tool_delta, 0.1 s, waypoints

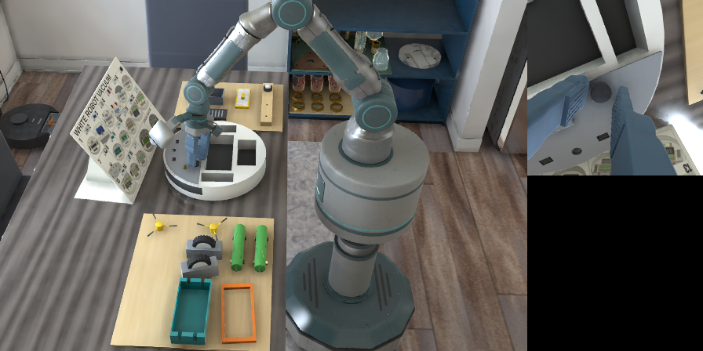R -202 1249 1438, -12 98 -16, -60 -20 -78, 30. Base. Camera 2103, 1 67 74, 100 -2 0

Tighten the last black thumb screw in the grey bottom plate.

R510495500500522397500 B500501500
